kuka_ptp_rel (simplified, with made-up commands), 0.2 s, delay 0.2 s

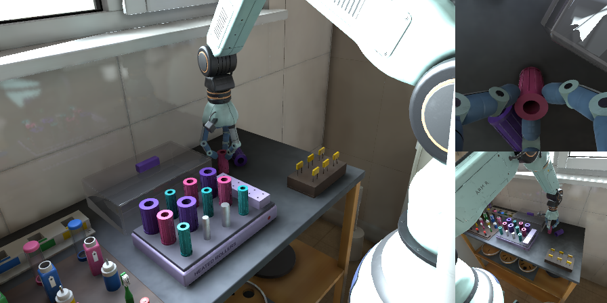R joints 12 49 83 2 41 -16, 552 -128 822, 0 0 -100, 100 3 0, 24, tips 0 -20 145, 18 10 145, -17 10 145. Torso joints 283. Base. Camera -95 445 1272, 66 -60 -46, -69 -72 -5

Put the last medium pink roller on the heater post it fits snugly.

PTP_REL {A1 -0.41, A2 -4.88, A3 2.13, A4 -0.19, A5 2.73, A6 0.61}
GRIP(8.5)
